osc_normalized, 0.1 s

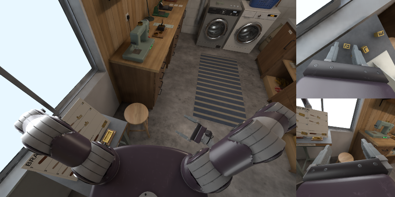R 301 -176 238, 54 84 -7, 79 -48 38, 94. L 331 673 75, 36 23 -90, 52 -85 -1, 43. Base. Camera 14 5 884, 58 3 -81, 6 -100 0

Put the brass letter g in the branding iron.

[0.000, 0.000, 0.000, 0.000, 0.000, 0.000, -1.00, 0.013, -0.001, -0.019, 0.000, 0.000, 0.000, 0.09, 0.000, 0.000, 0.000]
